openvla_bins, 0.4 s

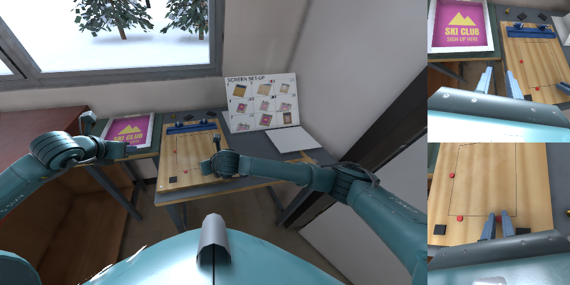R -16 91 587, -25 17 95, 92 -27 29, 14. L -298 20 498, 7 2 100, 100 6 -7, 31. Base. Head 0 43. Camera 507, 0 -73 -68

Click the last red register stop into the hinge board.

128 129 129 128 128 128 1 128 128 128 128 128 128 71 128 128 128 128 128
